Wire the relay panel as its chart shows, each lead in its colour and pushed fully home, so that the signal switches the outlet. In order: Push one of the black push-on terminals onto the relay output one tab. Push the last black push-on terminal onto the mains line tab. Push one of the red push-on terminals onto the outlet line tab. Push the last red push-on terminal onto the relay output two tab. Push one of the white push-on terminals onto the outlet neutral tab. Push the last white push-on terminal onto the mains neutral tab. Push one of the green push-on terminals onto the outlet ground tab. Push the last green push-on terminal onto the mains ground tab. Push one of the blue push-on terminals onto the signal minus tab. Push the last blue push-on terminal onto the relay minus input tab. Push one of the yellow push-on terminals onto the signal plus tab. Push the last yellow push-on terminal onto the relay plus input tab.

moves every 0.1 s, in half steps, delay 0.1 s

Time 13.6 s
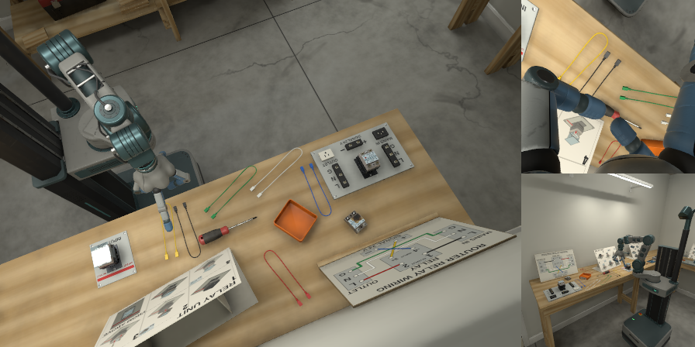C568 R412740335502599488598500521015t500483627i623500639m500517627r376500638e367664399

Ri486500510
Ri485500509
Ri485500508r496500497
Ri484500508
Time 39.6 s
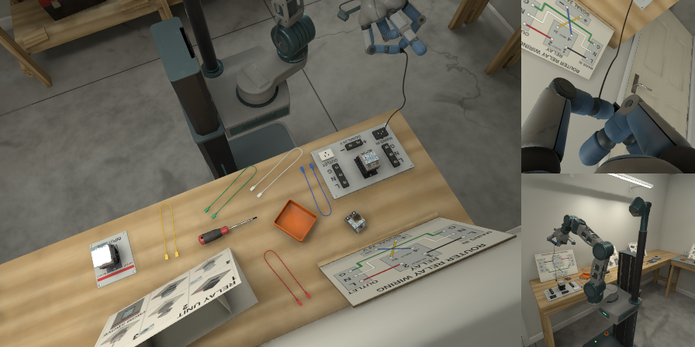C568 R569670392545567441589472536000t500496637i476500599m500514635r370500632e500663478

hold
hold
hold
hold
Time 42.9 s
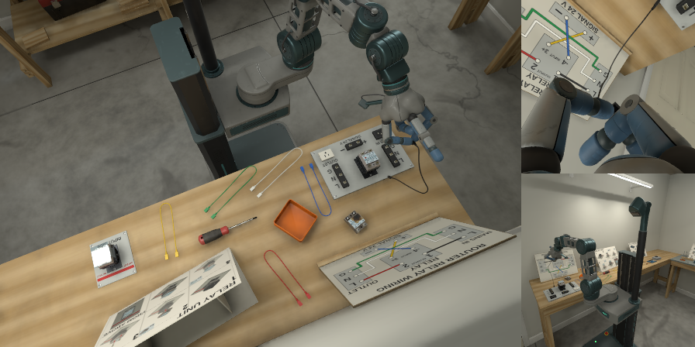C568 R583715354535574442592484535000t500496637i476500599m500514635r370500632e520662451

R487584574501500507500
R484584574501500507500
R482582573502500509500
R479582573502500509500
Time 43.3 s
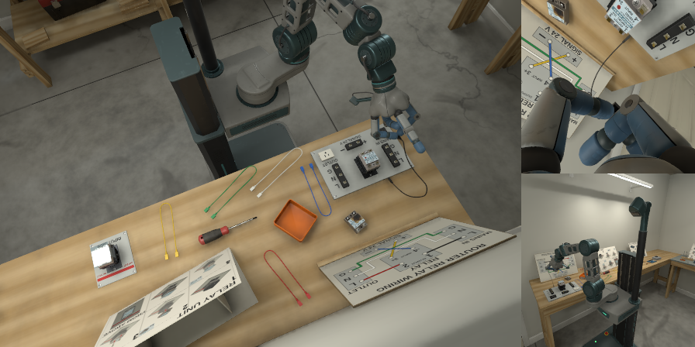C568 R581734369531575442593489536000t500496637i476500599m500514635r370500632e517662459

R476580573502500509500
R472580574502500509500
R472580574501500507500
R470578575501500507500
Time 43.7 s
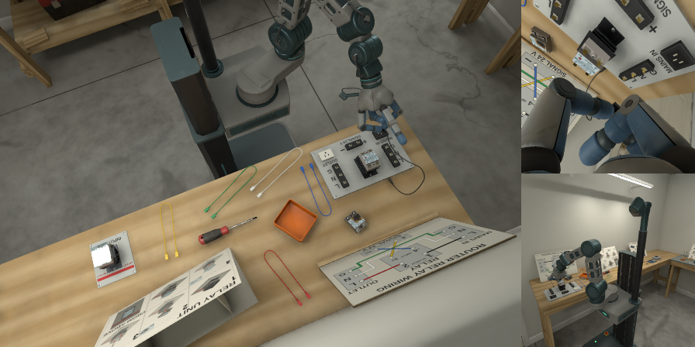C568 R576751384527578443593494536000t500496637i476500599m500514635r370500632e515662464

R469576576501500507500
R467574577502500506500e507514518
R469572573502500506500e507522522
R470566568e511526520
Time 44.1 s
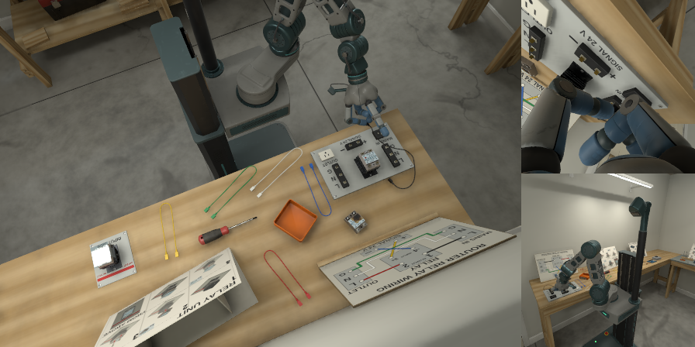C568 R569767400524579443593498536000t500496637i476500599m500514635r370500632e516664468

R475562558501500504500e515522516
R482556548
R487548538
R490540529
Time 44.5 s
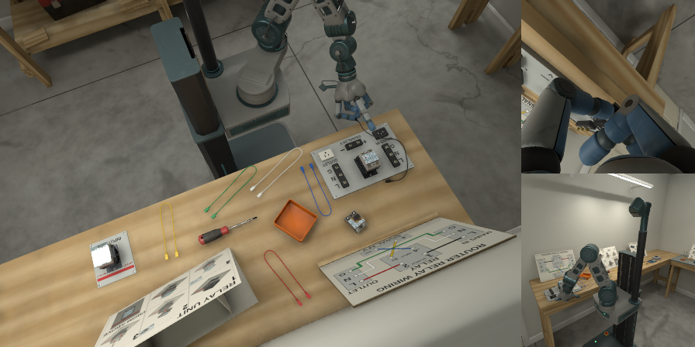C568 R563781413521580444593500536000t500496637i476500599m500514635r370500632e519669471

R492530519
R496518511
R498508504
hold
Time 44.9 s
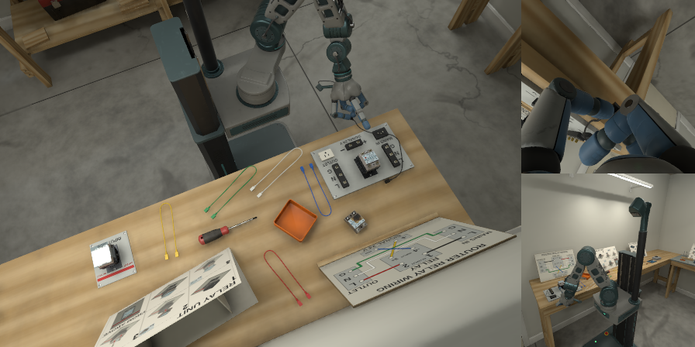C568 R562787417521580444593501536000t500496637i476500599m500514635r370500632e523671471

R500500500
hold
hold
hold
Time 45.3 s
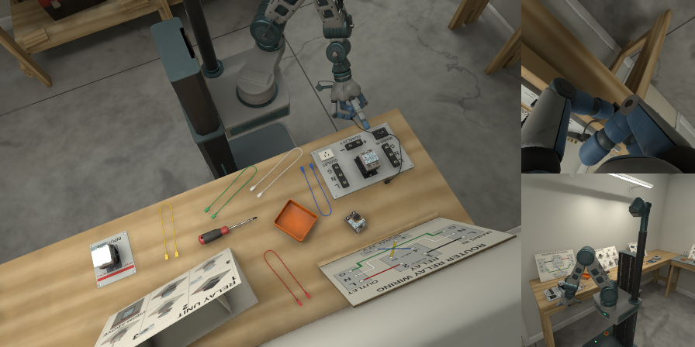C568 R562787417521580444593501536000t500496637i476500599m500514635r370500632e523672471

hold
hold
hold
hold
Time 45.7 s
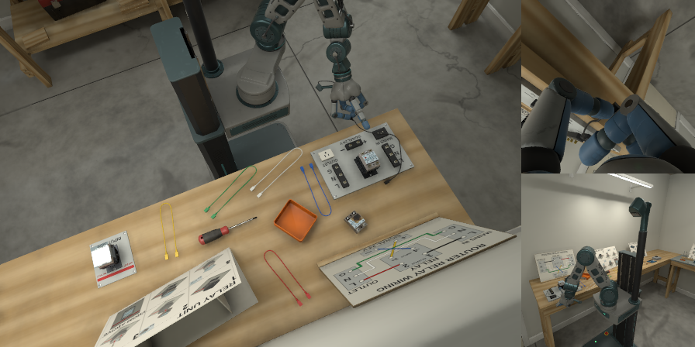C568 R562787417521580444593501536000t500496637i476500599m500514635r370500632e523672471

hold
hold
hold
Rt500495500m500506503
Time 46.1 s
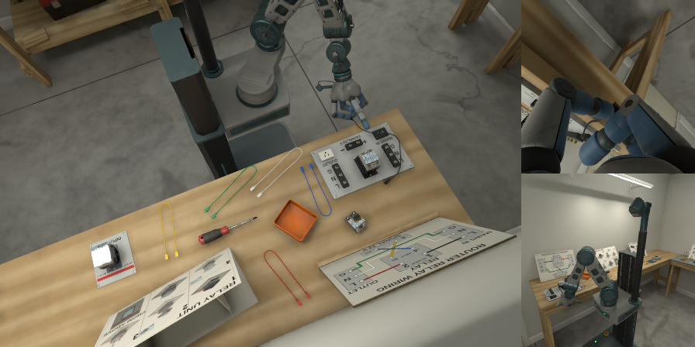C568 R562787417521580444593501536000t500496637i476500599m500514635r370500632e523672471

Rt500489507m500507504
Rt500488509
Rt500493506m500498501
Rt500497505m500497501
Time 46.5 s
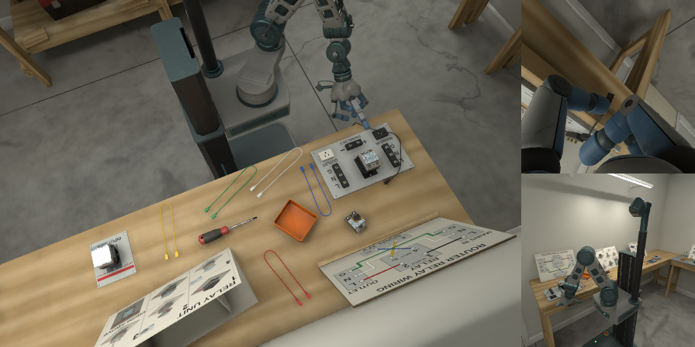C568 R562787417521580444593501536013t500487643i476500599m500519638r370500632e523672471

Rt500499504
Rt500499504m500497501
Rt500497504m500496501
Rt500496505
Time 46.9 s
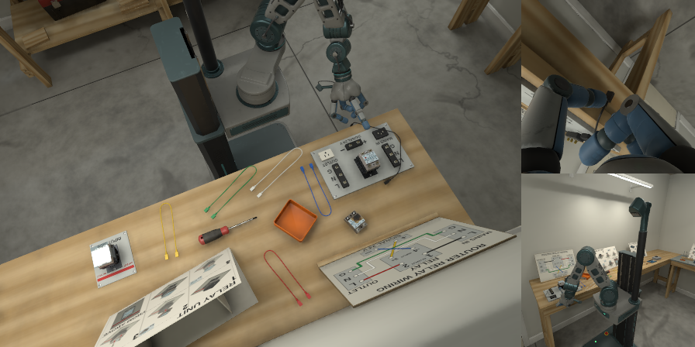C568 R562787417521580444593501536014t500484649i476500599m500516639r370500632e523672471

Rt500495505m500496501
Rt500495504m500496500
Rt500494504m500497501
hold
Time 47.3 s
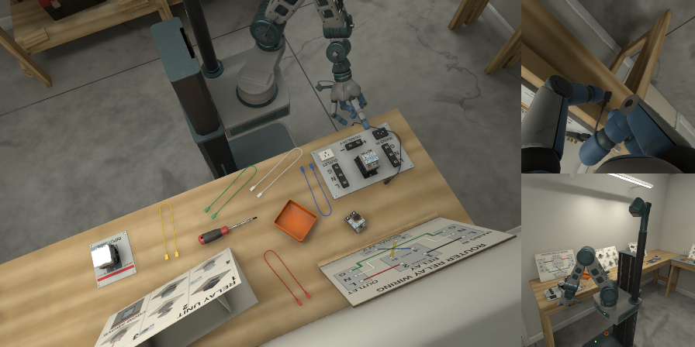C568 R562787417521580444593501536014t500478654i476500599m500512640r370500632e523672471

Rt500497502m500500502
R503500500m500501502 B499500500
R507500502m500501502 B497500500
R511500504m500501502e496506508 B495500500
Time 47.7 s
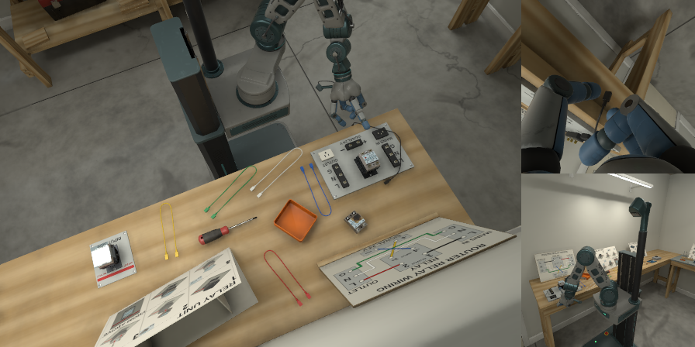C568 R562787417521580444593501536018t500474657i476500599m500511642r370500632e523672471

R515500506m500501502 B492500500
R516500508m500502502 B490500500
R522500508m500502502 B489500500
R527500509m500502502 B487500500
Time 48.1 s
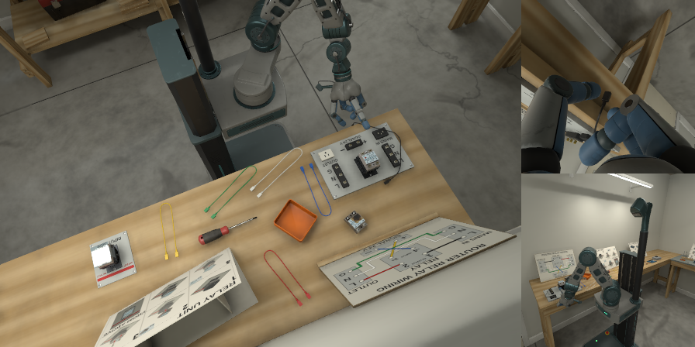C568 R562788417521580444593501536019t500474657i476500599m500512644r370500632e521673471

R527500512m500502502 B486500500
R527498512m500501502 B485500500
R529500510m500502502 B485500500
R530500512m500502502 B485500500
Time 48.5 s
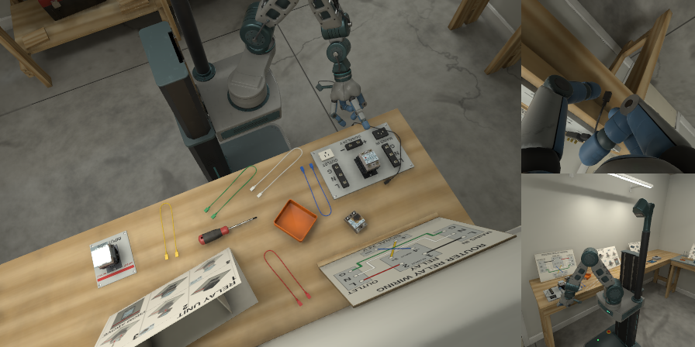C568 R562787417521580444593501536021t500474657i476500599m500514646r370500632e518674470

R529500510m500502502 B485500500
R529500510m500502502e509510508 B486500500
R525500509m500502502e508510507 B487500500
R522500511m500502502e506510508 B488500500
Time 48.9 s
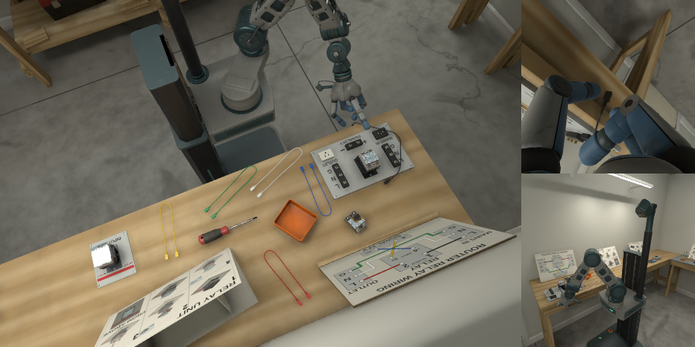C568 R562787417521580444593501536023t500474657i476500599m500516648r370500632e514676469

R519500508m500502502e507508505 B490500500
R515500506m500502502 B492500500
R511500504m500502502 B494500500
R507500502m500502502
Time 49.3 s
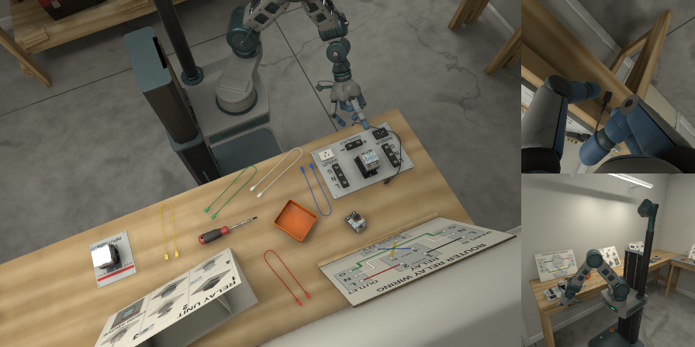C568 R562788417521580444593501536026t500474657i476500599m500518651r370500632e512677469

Rm500502502
R503500500m500502502
Rm500502502
Rm500502502
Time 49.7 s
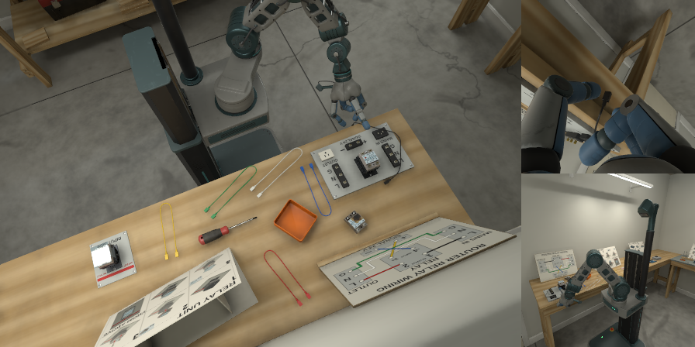C568 R562788417521580444593501536028t500474657i476500599m500521653r370500632e511678469

Rm500502502
Rm500502502
Rm500502502
Rm500502502
Rm500502501
hold
Rt500504500m500497500
Rt500506501
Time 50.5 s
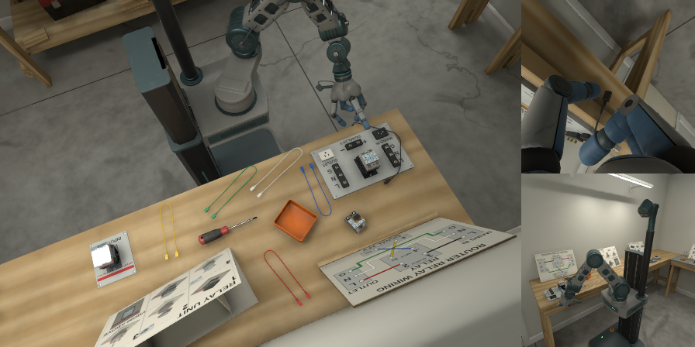C568 R562787417521580444593501536033t500474657i476500599m500526657r370500632e511677469

Rt500506501
Rt500505500m500496500
Rm500496500
hold
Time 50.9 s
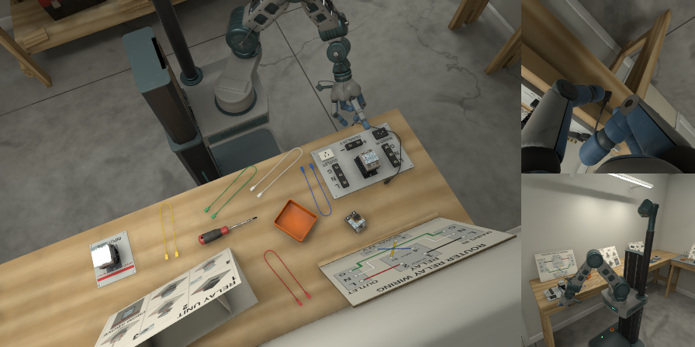C568 R562787417521580444593501536022t500481658i476500599m500522657r370500632e511677469

Rm500497501
hold
Rm500499500
hold
hold
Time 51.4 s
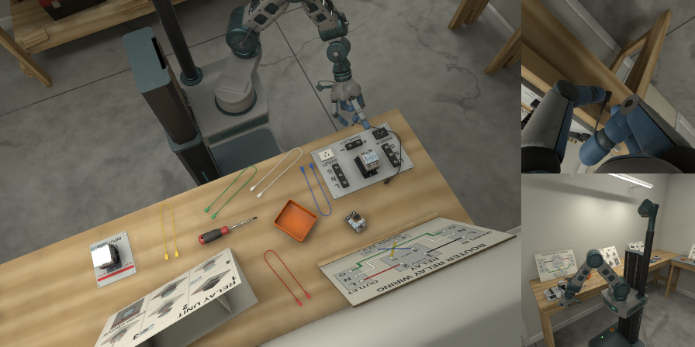C568 R562787417521580444593501536018t500482658i476500599m500518658r370500632e511677469

R500500500500494500500
R499498498501488502500
R496496498501478504500
R495496497501468504500
